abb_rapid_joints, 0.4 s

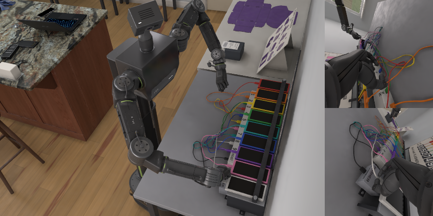R joints 71 42 -93 69 123 -56 -99, 559 -186 99, 20 5 -98, -24 97 0, 2, tips 15 28 90, 15 50 91, 5 37 58, -8 34 52, -18 33 46. L joints 77 112 -125 132 110 -14 -100, 276 339 115, 43 10 -90, -27 96 -2, 16, tips 14 -19 91, 14 -60 92, 6 -37 63, -9 -34 56, -18 -33 50. Torso joints 860. Base. Camera 917 -865 1370, -49 51 -71, 79 60 -11
T_ROB_R: MoveAbsJ [71.0,41.6,-93.2,68.6,122.9,-56.0,-98.5], vmax, fine, tool0;
T_ROB_R: g_MoveTo 2.5;
T_ROB_R: Set_thumb [15.5,28.2,89.7];
T_ROB_R: Set_index [15.2,49.8,90.9];
T_ROB_R: Set_middle [5.3,36.7,57.7];
T_ROB_R: Set_ring [-8.1,34.1,51.9];
T_ROB_R: Set_little [-18.1,33.3,46.2];
T_ROB_L: MoveAbsJ [77.0,112.1,-125.0,131.6,109.9,-14.0,-100.3], vmax, fine, tool0;
T_ROB_L: g_MoveTo 16.5;
T_ROB_L: Set_thumb [14.2,-19.1,90.6];
T_ROB_L: Set_index [14.4,-59.6,91.8];
T_ROB_L: Set_middle [5.5,-36.7,62.5];
T_ROB_L: Set_ring [-8.5,-33.8,55.8];
T_ROB_L: Set_little [-18.2,-32.9,50.1];
Set_torso [860.2];
Set_base [0.0,0.0,0.0];

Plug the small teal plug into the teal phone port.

T_ROB_R: MoveAbsJ [74.0,51.2,-94.5,83.4,119.5,-52.1,-89.3], vmax, fine, tool0;
T_ROB_R: g_MoveTo 23.4;
T_ROB_R: Set_thumb [13.2,15.0,90.3];
T_ROB_R: Set_index [13.5,63.7,91.3];
T_ROB_R: Set_middle [5.3,36.8,62.3];
T_ROB_R: Set_ring [-8.1,34.1,55.6];
T_ROB_R: Set_little [-18.1,33.3,48.3];
T_ROB_L: MoveAbsJ [49.8,105.8,-109.5,134.4,115.9,16.8,-106.6], vmax, fine, tool0;
T_ROB_L: g_MoveTo 17.1;
T_ROB_L: Set_thumb [14.3,-18.9,91.1];
T_ROB_L: Set_index [14.4,-59.7,91.7];
T_ROB_L: Set_middle [5.5,-36.7,61.9];
T_ROB_L: Set_ring [-8.6,-33.4,55.6];
T_ROB_L: Set_little [-17.5,-32.9,49.6];
Set_base [0.1,0.0,0.0];
